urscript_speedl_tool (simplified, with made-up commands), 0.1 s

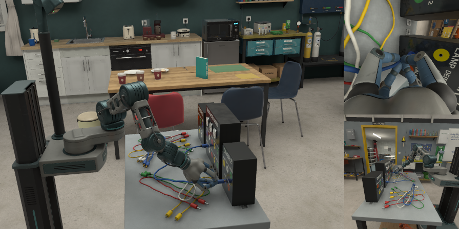R 155 801 1304, 74 65 15, 59 -53 -60, 5, tips 0 -19 153, 10 0 155, 0 5 156, -10 0 150. Base. Camera 862, -1 35 94, 100 3 0

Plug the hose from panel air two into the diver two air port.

speedl(in_tool([0.017, -0.001, 0.008, -0.27, -0.23, 0.26]), a=5)
rq_move(255)
set_thumb([0.000, 0.000, 0.000])
set_index([0.000, 0.000, 0.000])
set_middle([0.000, 0.000, 0.000])
set_ring([0.000, 0.000, 0.000])
set_base([0.000, 0.000, 0.00])
